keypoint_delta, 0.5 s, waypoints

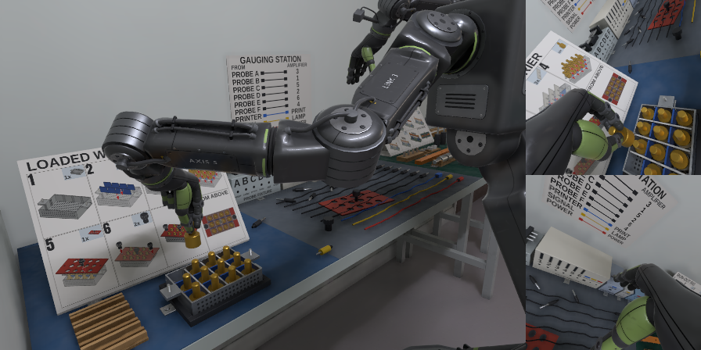R 307 31 1071, 0 100 0, -39 0 92, 96, tips 15 -12 123, 21 106 124, 4 106 125, -13 107 122, -28 104 102. L -153 262 575, 3 100 8, -14 8 -99, 4, tips 15 -40 123, 23 -55 125, 6 -62 125, -10 -42 56, -22 -42 51. Base. Camera 394, -2 29 96, 100 6 0

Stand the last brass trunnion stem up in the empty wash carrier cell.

R500500500 L469540479500500501497502492t501487495i499504498m500509496r500500500l501501500 B500500501
